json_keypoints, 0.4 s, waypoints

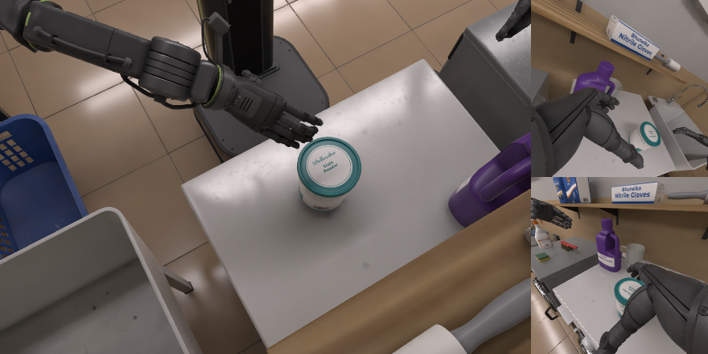R 470 -191 1070, -22 60 -77, 94 34 0, 81, tips 12 -32 89, 18 110 90, 4 110 91, -11 111 88, -26 105 69. L 524 122 1158, -6 -92 -39, -98 -3 22, 81, tips 13 10 103, 18 -89 104, 3 -89 105, -11 -90 102, -24 -88 86. Camera 785 -396 1713, -31 17 -94, 49 87 -1
{"right": {"points": [495.7, -263.1, 1162.9, 422.5, -208.4, 1070.4, 517.0, -174.0, 1070.6], "thumb": [12.5, -31.6, 89.0], "index": [18.2, 110.3, 89.6], "middle": [3.7, 110.5, 90.9], "ring": [-11.0, 111.4, 87.8], "little": [-26.0, 105.5, 69.2]}, "left": {"points": [532.1, 232.5, 1205.2, 475.3, 121.1, 1169.4, 573.4, 123.6, 1147.2], "thumb": [12.6, 10.3, 103.3], "index": [17.8, -89.0, 104.3], "middle": [3.3, -89.5, 105.3], "ring": [-10.6, -90.1, 102.1], "little": [-23.6, -87.9, 85.8]}}

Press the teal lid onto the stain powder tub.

{"done": true}
